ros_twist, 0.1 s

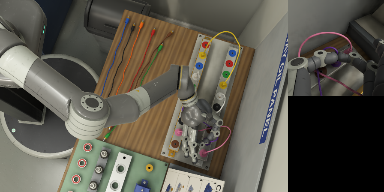R 772 -196 64, 52 -66 -54, -76 -65 6, 0, tips 0 -8 156, 30 94 176, 0 11 159, -30 94 177. Base. Camera 543 -364 1408, -2 23 -97, 99 10 0

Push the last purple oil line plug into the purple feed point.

twist: {linear: {x: 0.000, y: 0.000, z: 0.000}, angular: {x: 0.00, y: 0.00, z: 0.00}}
gripper: {position: 0.000}
thumb: {thumb_x: 0.000, thumb_y: 0.000, thumb_z: 0.000}
index: {index_x: 0.000, index_y: 0.000, index_z: 0.000}
middle: {middle_x: 0.000, middle_y: 0.000, middle_z: 0.000}
ring: {ring_x: 0.000, ring_y: 0.000, ring_z: 0.000}
cmd_vel: {linear: {x: 0.000, y: 0.000}, angular: {z: 0.00}}
